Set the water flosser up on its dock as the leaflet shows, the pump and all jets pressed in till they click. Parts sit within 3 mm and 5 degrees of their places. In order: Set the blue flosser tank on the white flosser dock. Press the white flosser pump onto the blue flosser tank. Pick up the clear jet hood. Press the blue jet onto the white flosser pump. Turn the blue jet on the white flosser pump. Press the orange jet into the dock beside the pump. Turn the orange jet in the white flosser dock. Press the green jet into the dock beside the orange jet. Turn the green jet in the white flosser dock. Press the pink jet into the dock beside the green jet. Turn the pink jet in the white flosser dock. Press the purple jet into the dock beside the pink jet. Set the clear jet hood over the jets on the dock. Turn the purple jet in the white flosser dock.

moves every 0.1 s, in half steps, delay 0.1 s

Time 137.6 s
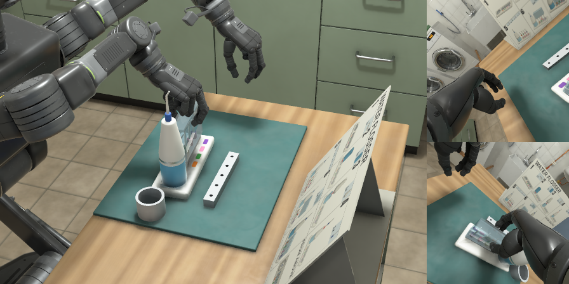C537 R479709553502600498596498474028t515523624i523567625m506566625r490543556l478542551e419657488 L511705591499600500411499545021t515471624i524436625m506436625r490460566l478461560e459673673

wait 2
R498500498
R498502498500502500500
R498504498
R498506500
R498506500
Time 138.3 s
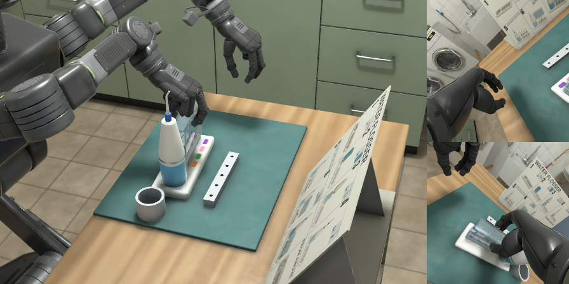C537 R479710553502600498596498473028t515523624i523567625m506567625r490543556l478542551e420658488 L511705591499600500411499545021t515471624i524436625m506436625r490460566l478461560e459673673

R498508498
R498508498
R496508498
R496508500
R498498500
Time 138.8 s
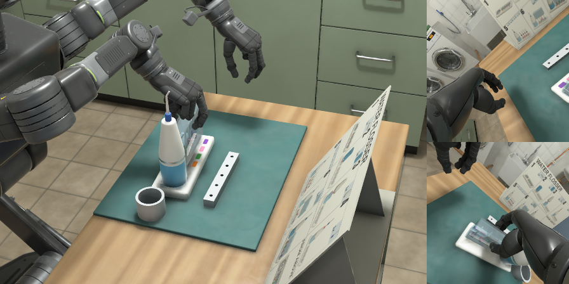C537 R479712553502600498596497473028t515523624i523567625m506566625r490543556l478542551e420659488 L511705591499600500411499545021t515471624i524436625m506436625r490460566l478461560e459673673

hold
hold
R496498498
hold
hold
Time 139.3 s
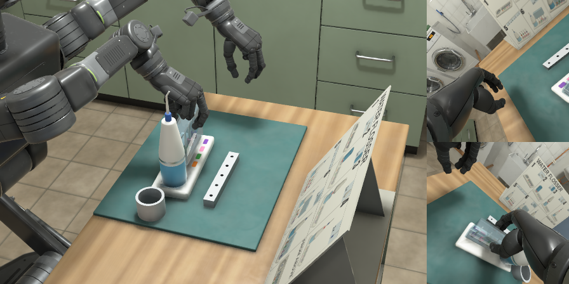C537 R479712553502600498596498473028t515523624i523566625m506566625r490543556l478542551e420659488 L511705591499600500411499545021t515471624i524436625m506436625r490460566l478461560e459673673

R496496498
R496488498
R496478500
R498480500
hold
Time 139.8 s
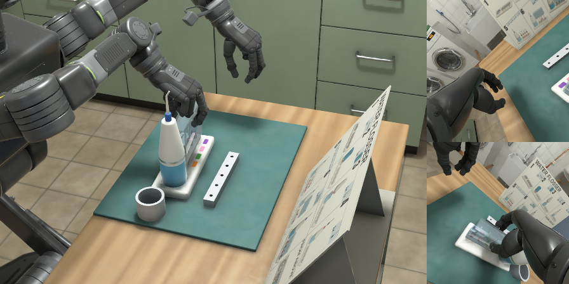C537 R479709553502600498596498473028t515523624i523566625m506566625r490543556l478542551e420657488 L511705591499600500411499545021t515471624i524436625m506436625r490460566l478461560e459673673

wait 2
R498498498
R496502498
R496504500500502500500
R496506500
R498506500
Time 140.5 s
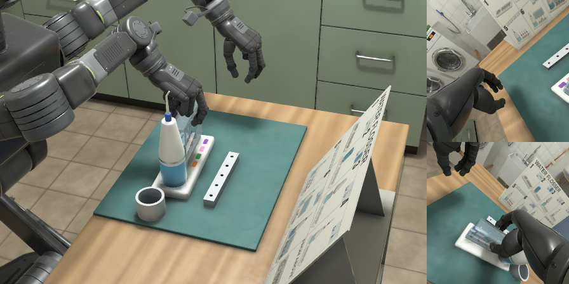C537 R479710553502600498596498472028t515523624i523566625m506566625r490543556l478542551e420658489 L511705591499600500411499545021t515471624i524436625m506436625r490460566l478461560e459673673

R498506498
R498508498
R496508498
R496508498
R496508500
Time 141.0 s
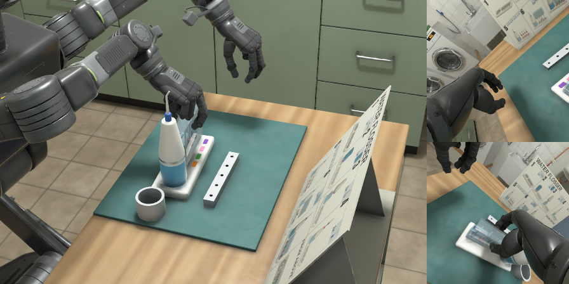C537 R479712553502600498596498472028t515523624i523566625m506566625r490543556l478542551e420659488 L511705591499600500411499545021t515471624i524436625m506436625r490460566l478461560e459673673

R498508500
R498508500
R498504498
R498498498
hold
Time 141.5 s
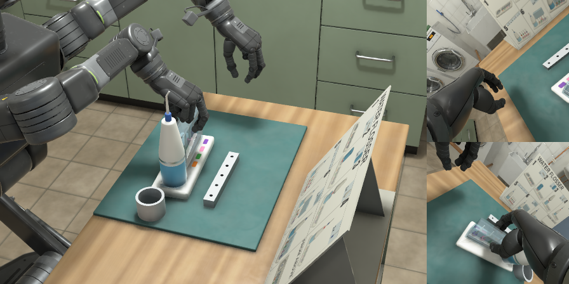C537 R479714553502600498596498472028t514523624i523566625m506566625r490543556l478542551e421659488 L511705591499600500411499545021t515471624i524436625m506436625r490460566l478461560e459673673

hold
R496498500
hold
hold
Rt502514497i500493498m500493497
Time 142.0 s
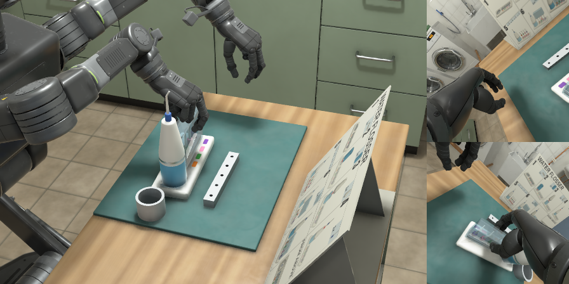C537 R479714553501600498596498472029t515522624i523567625m506567625r490543556l478542551e421659489 L511705591499600500411499546021t515471624i524436625m506436625r490460566l478461560e459673673

Rt501507499i500497499m500497499
R498496498t500499500i499500500m500500501
Ri499501500m500501500
R498494498t500498500i500502500m500501500
Rt500498500i500502500m500502499
R496490500t500497500i500503500m500503500
R496480500t500495500i500507500m500508500r500499502l500499501
R494462500t500497500r500498506l501497503
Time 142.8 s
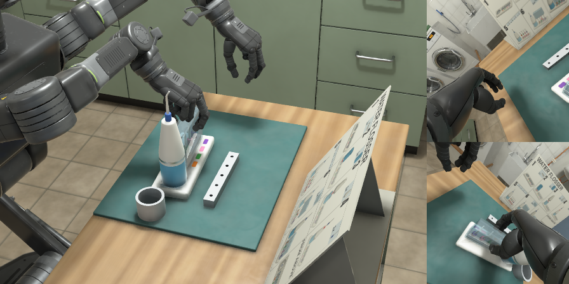C537 R479712553502600498596498472038t514518624i523572625m506572625r490543556l478542551e420658489 L511705591499600500411499545021t515471624i524436625m506436625r490460566l478461560e459673673

R488436503r500498504l500499504
R480412507r500499507l500499503
R469400514t501500500r500499505l500500502
R459406519r500499505l501499505
R461428519r500500502
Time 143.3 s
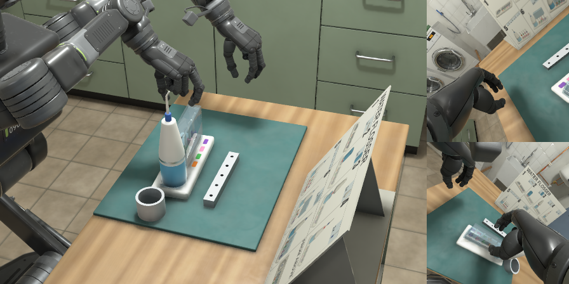C537 R474692556502600498596498472044t515517624i523576625m506577625r490540565l478540556e416649491 L511705591499600500411499545021t515471624i524436625m506436625r490460566l478461560e459673673

R471452514r500500501l501499503
R482474507
hold
hold
hold
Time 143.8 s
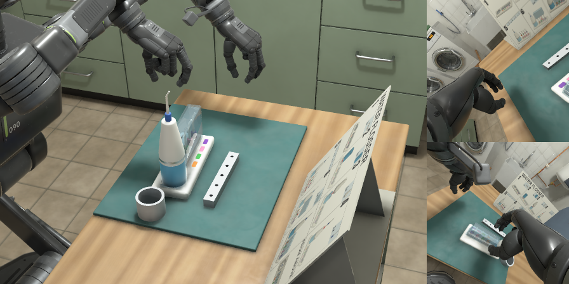C537 R470686558502600498596498472044t515517624i523576625m506577625r490540566l479539559e414645492 L511705591499600500411499545021t515471624i524436625m506436625r490460566l478461560e459673673

hold
hold
hold
hold
hold
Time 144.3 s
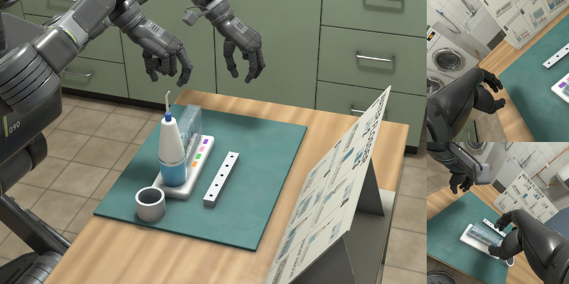C537 R470686558502600498596498472044t515517624i523576625m506577625r490540566l479539559e414645492 L511705591499600500411499545021t515471624i524436625m506436625r490460566l478461560e459673673

hold
hold
hold
hold
hold
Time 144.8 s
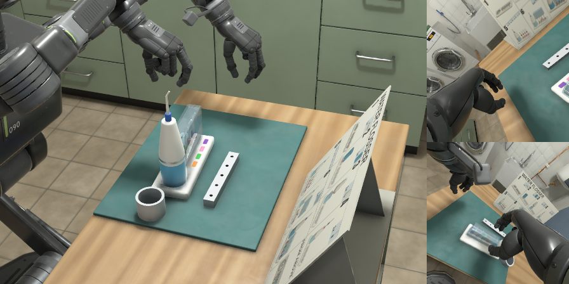C537 R470686558502600498596498472044t515517624i523576625m506577625r490540566l479539559e414645492 L511705591499600500411499545021t515471624i524436625m506436625r490460566l478461560e459673673

done
